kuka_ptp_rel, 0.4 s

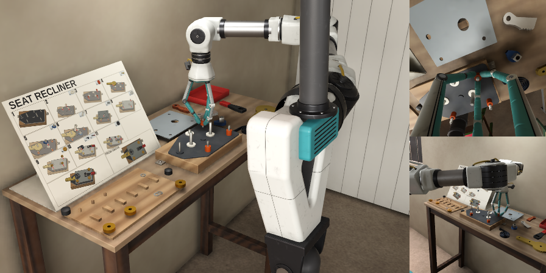R joints 120 65 -116 90 -80 88 -18, 536 -384 57, -3 -1 -100, -77 -64 3, 12, tips 0 -11 199, 10 7 199, -12 7 200. Torso joints 277. Base. Camera -307 791 708, 52 -73 -44, -81 -58 1

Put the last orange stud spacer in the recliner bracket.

PTP_REL {A1 -0.58, A2 0.05, A3 0.20, A4 0.04, A5 -0.21, A6 -0.28, A7 0.04}
GRIP(0.0)
SET_thumb({thumb_x -1.0, thumb_y -1.1, thumb_z 1.0})
SET_middle({middle_x 1.1, middle_y 0.5, middle_z -0.3})
